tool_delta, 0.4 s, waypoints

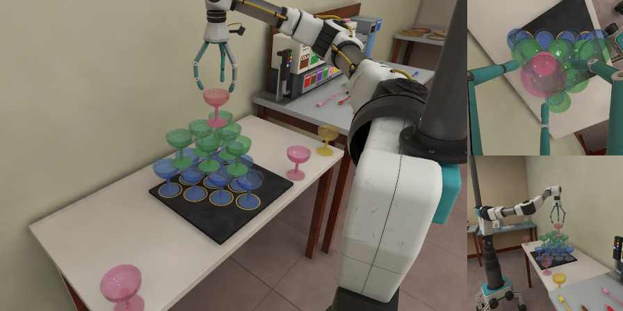R -51 388 1031, 0 100 0, -21 0 -98, 99, tips 0 -56 199, 48 28 199, -48 27 199. Base. Camera 771, 0 55 84, 100 0 0

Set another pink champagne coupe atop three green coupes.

R585492499500500501501t500500500i501501500m499501500 B500500500
